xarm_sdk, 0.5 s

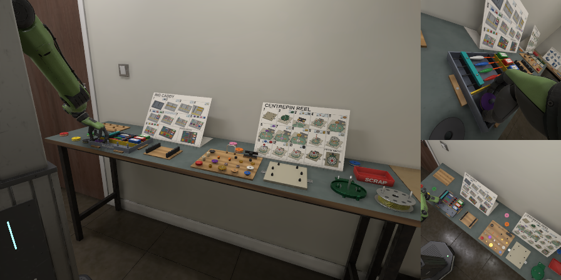R 349 -522 24, 0 0 -100, -69 -72 0, 40, tips 15 19 124, 24 74 125, 6 75 125, -10 44 55. Base. Camera -859 85 455, 55 -77 -32, -81 -59 3
arm.set_servo_cartesian([349.1, -521.8, 23.6, 179.9, 0.1, -44.0])
arm.set_gripper_position(355)
arm.move_thumb(15.2, 19.1, 124.4)
arm.move_index(23.8, 73.7, 125.2)
arm.move_middle(6.0, 74.7, 125.3)
arm.move_ring(-10.4, 43.6, 55.2)
base.move(0.0, 0.0, 0.0)

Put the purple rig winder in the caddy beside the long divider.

arm.set_servo_cartesian([349.0, -521.9, 23.4, 180.0, 0.1, -44.0])
arm.set_gripper_position(417)
arm.move_thumb(15.0, 14.6, 124.7)
arm.move_index(23.9, 77.5, 125.4)
arm.move_middle(6.1, 78.4, 125.6)
arm.move_ring(-10.4, 43.7, 55.2)
